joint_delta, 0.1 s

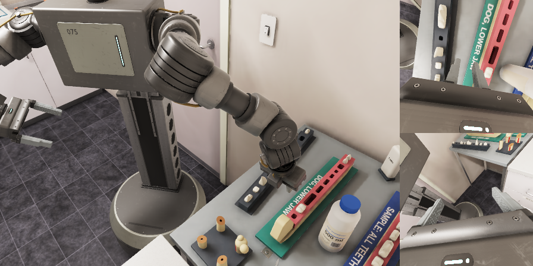R joints 62 41 -50 129 -65 23 -101, 355 -71 252, -32 79 -52, 95 28 -16, 110. L joints 106 10 123 108 34 15 119, 330 599 98, -28 19 -94, 55 84 0, 28. Torso joints 755. Base. Camera 874 498 764, -72 -18 -66, -20 98 -5

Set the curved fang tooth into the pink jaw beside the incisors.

R501500500500500500501500 L507472506596493449489500 B500500500
